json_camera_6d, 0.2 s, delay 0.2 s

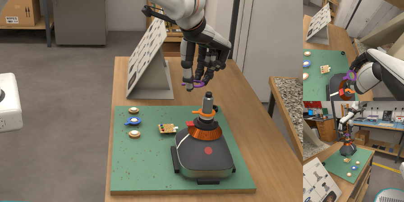R 127 -57 1106, -4 88 47, 62 -34 70, 37, tips 21 36 176, 34 94 178, 9 95 177, -15 61 79, -31 59 72. Base. Camera 720, 3 -89 -46
{"arm": {"position": [0.127, -0.057, 1.106], "rotation": [-0.782, -0.317, 0.537, 0.622, -0.344, 0.703], "gripper": 0.037, "thumb": [0.021, 0.036, 0.176], "index": [0.034, 0.094, 0.178], "middle": [0.009, 0.095, 0.177], "ring": [-0.015, 0.061, 0.079], "little": [-0.031, 0.059, 0.072]}, "base": [0.000, 0.000, 0.000]}

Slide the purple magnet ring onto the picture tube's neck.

{"arm": {"position": [0.159, -0.037, 1.068], "rotation": [-0.763, -0.323, 0.560, 0.645, -0.337, 0.685], "gripper": 0.023, "thumb": [0.025, 0.069, 0.166], "index": [0.031, 0.076, 0.172], "middle": [0.009, 0.081, 0.172], "ring": [-0.015, 0.061, 0.079], "little": [-0.031, 0.059, 0.073]}, "base": [0.000, 0.000, 0.000]}
